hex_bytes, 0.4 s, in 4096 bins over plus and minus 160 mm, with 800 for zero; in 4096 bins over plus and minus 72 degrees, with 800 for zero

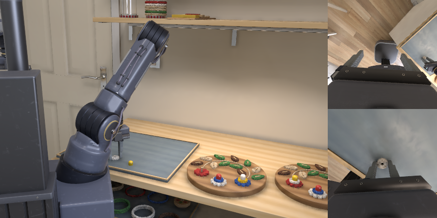R -189 558 1216, 0 100 0, 89 0 46, 33. L -593 291 1271, 0 100 0, 97 0 23, 110. Base. Camera 582, 0 28 96, 100 -2 0

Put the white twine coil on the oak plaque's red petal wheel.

7ED815706800800800C62800800800800800800000800800800
